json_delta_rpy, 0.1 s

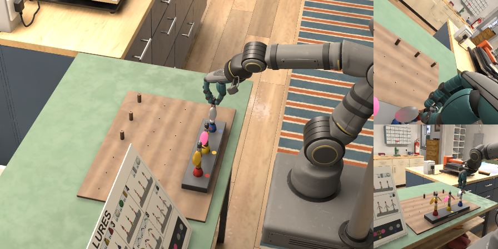R 367 -73 144, 0 0 -100, 90 -43 0, 7, tips 13 29 104, 20 47 105, 5 50 104. Base. Camera 171 1218 1232, 15 -72 -67, -97 -23 3

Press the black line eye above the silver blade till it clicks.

{"arm": {"grip": 0.13}}
